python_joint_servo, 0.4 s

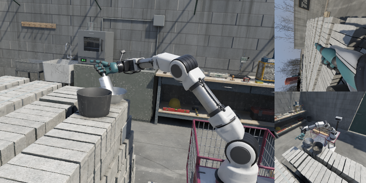R joints 109 40 -24 66 100 76 22, 68 -847 1294, 90 -39 22, -23 -82 -52, 0, tips 70 93 80, 22 41 62, 6 39 53, -12 41 47. Camera 1179 -399 1481, -95 -17 -26, -20 98 7
arm.servo_j([1.910, 0.693, -0.417, 1.151, 1.750, 1.328, 0.388])
arm.gripper.move(0.000)
arm.move_thumb(0.070, 0.093, 0.080)
arm.move_index(0.022, 0.041, 0.062)
arm.move_middle(0.006, 0.039, 0.053)
arm.move_ring(-0.012, 0.041, 0.047)

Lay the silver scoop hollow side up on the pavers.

arm.servo_j([1.867, 0.496, -0.408, 1.364, 1.834, 1.315, -0.011])
arm.move_thumb(0.064, 0.096, 0.079)
arm.move_index(0.022, 0.043, 0.060)
arm.move_middle(0.005, 0.043, 0.054)
arm.move_ring(-0.012, 0.043, 0.047)
